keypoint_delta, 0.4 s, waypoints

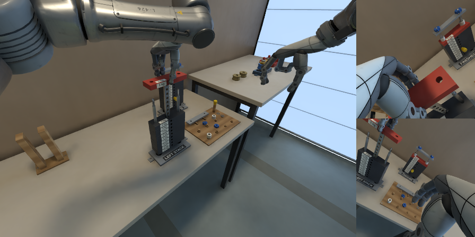R 317 200 461, 0 100 0, -59 0 81, 62, tips 12 12 134, 25 90 136, 7 90 136, -11 44 71. L -43 205 528, -6 100 -5, 66 0 -75, 44, tips 14 -21 134, 26 -80 136, 8 -81 135, -11 -46 60. Base. Head -11 36. Camera 572, 0 59 81, 100 0 0

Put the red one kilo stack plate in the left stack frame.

R500500500502500496497500503t500500500i500501500m500500500r500500500 L499591500491501511509501490t503458485i498522495m498521492r500500500 B500500500
